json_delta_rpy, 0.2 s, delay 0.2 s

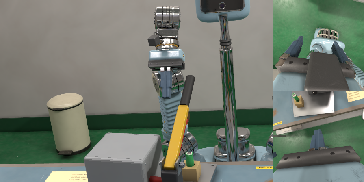R 481 -147 159, 53 -3 -85, -6 -100 0, 0. L 424 203 39, 0 0 -100, 0 -100 0, 94. Camera 1651 79 606, -91 -24 -34, -21 97 -13

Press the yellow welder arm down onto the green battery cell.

{"right": {"position": {"x": 13.1, "y": 15.8, "z": 22.5}, "rotation": {"roll": -0.5, "pitch": -8.2, "yaw": -0.7}}, "left": {"position": {"x": 0.0, "y": 0.4, "z": -0.1}}}
